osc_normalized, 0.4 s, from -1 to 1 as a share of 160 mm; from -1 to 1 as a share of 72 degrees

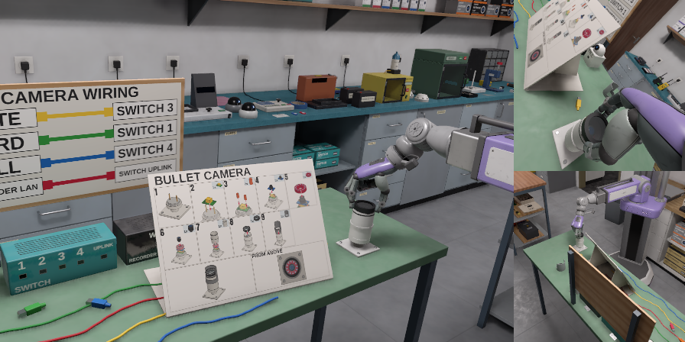R 621 -214 124, -1 1 -100, 98 21 -1, 48, tips 15 13 122, 23 76 123, 7 77 124, -8 28 64, -17 31 56. Base. Camera 300 890 604, 47 -81 -35, -85 -53 8

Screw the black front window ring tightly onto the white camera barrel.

[0.002, -0.016, -0.003, -0.002, 0.004, -0.652, 0.29, 0.000, 0.000, 0.000, 0.000, 0.000, 0.000, 0.000, 0.000, 0.000, 0.000, 0.000, 0.000, 0.000, 0.000, 0.000, 0.000, 0.000, 0.000]
